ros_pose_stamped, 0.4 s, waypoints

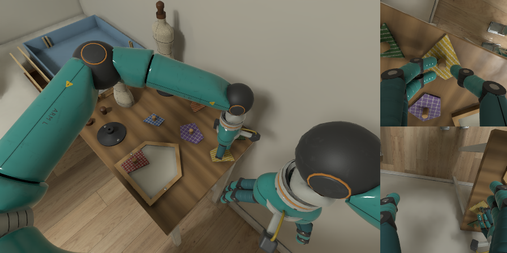R 364 -130 1006, 0 0 -100, 0 100 0, 126, tips 0 -75 146, 12 74 147, -12 74 147. L 543 17 839, 1 0 -100, -99 -13 -1, 19, tips 0 18 146, 12 -18 147, -12 -18 146. Base. Camera 213 -56 1418, 49 29 -82, 53 -85 2
right_pose: {position: {x: 0.3645, y: -0.1305, z: 1.0058}, orientation: {x: -0.001, y: -1.000, z: 0.000, w: 0.000}}
right_gripper: {position: 0.1261}
right_thumb: {thumb_x: 0.0000, thumb_y: -0.0749, thumb_z: 0.1456}
right_index: {index_x: 0.0115, index_y: 0.0736, index_z: 0.1467}
right_middle: {middle_x: -0.0115, middle_y: 0.0736, middle_z: 0.1467}
left_pose: {position: {x: 0.5432, y: 0.0167, z: 0.8395}, orientation: {x: -0.752, y: 0.659, z: -0.003, w: 0.001}}
left_gripper: {position: 0.0190}
left_thumb: {thumb_x: 0.0000, thumb_y: 0.0180, thumb_z: 0.1456}
left_index: {index_x: 0.0115, index_y: -0.0178, index_z: 0.1467}
left_middle: {middle_x: -0.0115, middle_y: -0.0182, middle_z: 0.1463}
base: {forward: 0.0000, left: 0.0000, turn_left: 0.000}

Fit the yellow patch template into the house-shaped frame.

right_pose: {position: {x: 0.3647, y: -0.1306, z: 1.0057}, orientation: {x: -0.001, y: -1.000, z: -0.001, w: 0.000}}
left_pose: {position: {x: 0.5416, y: 0.0173, z: 0.8260}, orientation: {x: -0.752, y: 0.659, z: -0.003, w: 0.001}}
left_gripper: {position: 0.0057}
left_thumb: {thumb_x: 0.0000, thumb_y: 0.0104, thumb_z: 0.1456}
left_index: {index_x: 0.0115, index_y: -0.0103, index_z: 0.1467}
left_middle: {middle_x: -0.0115, middle_y: -0.0123, middle_z: 0.1463}
